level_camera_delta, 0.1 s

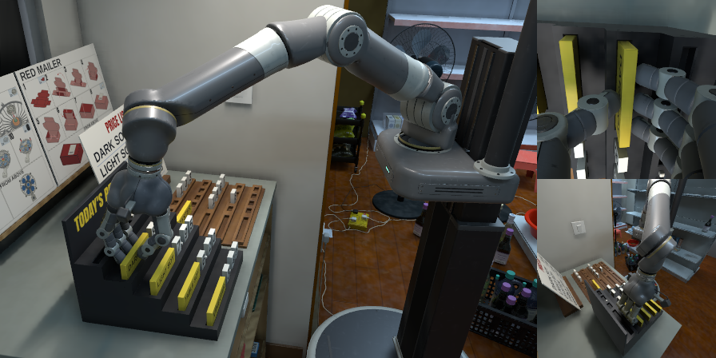R -244 536 720, -19 98 2, -97 -19 14, 9, tips 0 -17 176, 30 15 178, 0 15 178, -30 15 178. Base. Camera 1541, 2 46 89, 100 -4 0

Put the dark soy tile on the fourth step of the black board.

R500500500500500500497t500501500i500499500m500499500r500498499 B500500500
